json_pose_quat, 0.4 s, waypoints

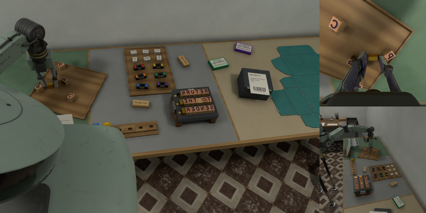R 729 117 38, 0 0 -100, -14 99 0, 33. Base. Camera -33 -188 865, 59 -12 -80, -11 -99 7
{"arm": {"position": [0.729, 0.117, 0.038], "rotation": [0.001, -0.069, 0.998, 0.000], "gripper": 0.033}, "base": [0.000, 0.000, 0.000]}

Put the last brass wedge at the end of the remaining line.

{"arm": {"position": [0.730, 0.117, 0.039], "gripper": 0.019}}
